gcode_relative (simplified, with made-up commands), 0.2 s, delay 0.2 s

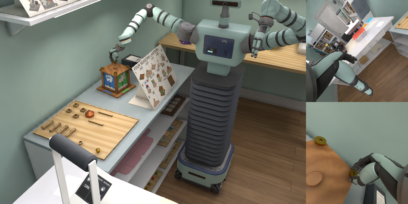R 253 -676 173, 1 0 -100, -15 -99 -1, 17, tips 11 23 105, 21 52 106, 5 53 105. L 470 260 512, 0 0 -100, -100 0 0, 81, tips 13 10 103, 18 -89 104, 3 -90 105. Base. Camera 1768 380 1036, -75 -37 -55, -45 90 0

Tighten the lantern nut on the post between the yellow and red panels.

T1 G91 G1 X0.2 Y-0.4 Z0.1 A-0.1 B0.1 C-25.6 S1.6
